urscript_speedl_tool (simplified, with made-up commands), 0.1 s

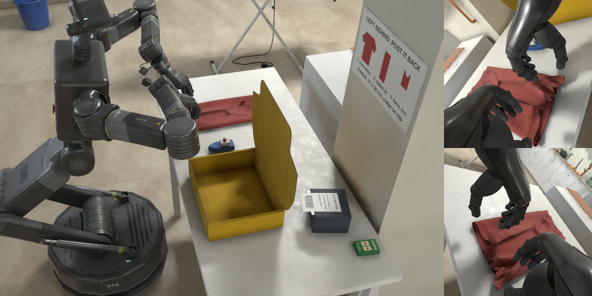R -142 1126 1450, 0 100 0, 65 0 76, 41, tips 15 19 124, 21 75 126, 4 75 125, -13 76 122, -28 77 109. L -170 1126 1561, 0 100 0, -94 0 35, 42, tips 15 -19 124, 21 -75 125, 4 -76 125, -13 -75 121, -28 -77 109. Base. Camera 1187, 0 66 75, 100 0 0

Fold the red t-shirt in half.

right: speedl(in_tool([-0.001, 0.009, 0.026, 0.00, 0.00, 0.00]), a=5)
right: rq_move(145)
right: set_thumb([0.000, 0.000, 0.000])
right: set_index([0.000, 0.000, 0.000])
right: set_middle([0.000, 0.000, 0.000])
right: set_ring([0.000, 0.000, 0.000])
right: set_little([0.000, 0.000, 0.000])
left: speedl(in_tool([-0.002, -0.005, 0.025, 0.00, 0.00, 0.00]), a=5)
left: rq_move(145)
left: set_thumb([0.000, 0.000, 0.000])
left: set_index([0.000, 0.000, 0.000])
left: set_middle([0.000, 0.000, 0.000])
left: set_ring([0.000, 0.000, 0.000])
left: set_little([0.000, 0.000, 0.000])
set_base([0.000, 0.000, 0.00])
